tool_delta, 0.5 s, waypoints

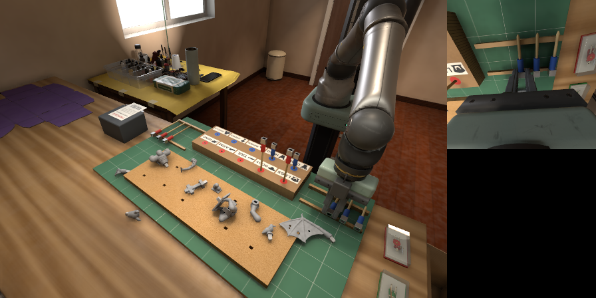R 259 460 355, -6 100 -6, 78 1 -62, 13. Base. Camera 491, 0 61 79, 100 0 0

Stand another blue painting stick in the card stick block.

R519469444497483502487 B500500500
